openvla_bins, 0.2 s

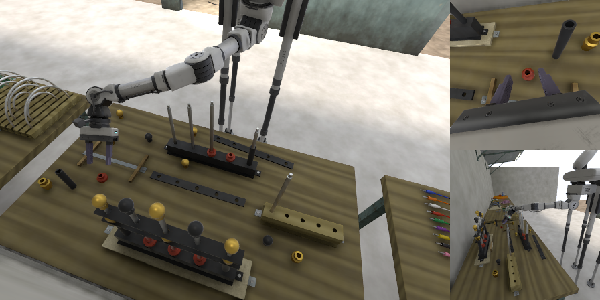R -448 39 787, -7 99 9, -100 -6 -1, 55. Base. Camera 1556, 5 -62 -78

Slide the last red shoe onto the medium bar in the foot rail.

126 143 133 128 128 128 127 128 128 128
